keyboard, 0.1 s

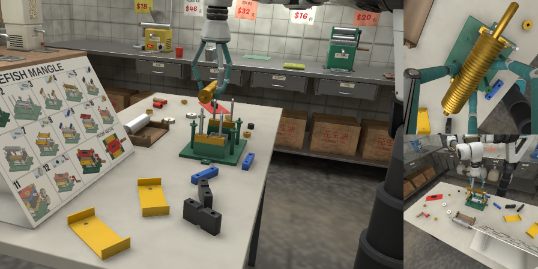R 43 234 1036, -1 100 1, 96 1 -27, 54, tips 0 -23 202, 31 23 200, -31 23 200. Base. Camera 413, 2 34 94, 100 -6 0

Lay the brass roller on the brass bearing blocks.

> d4 f14 s2 x16 index 0 -5 0 middle 1 -4 -1
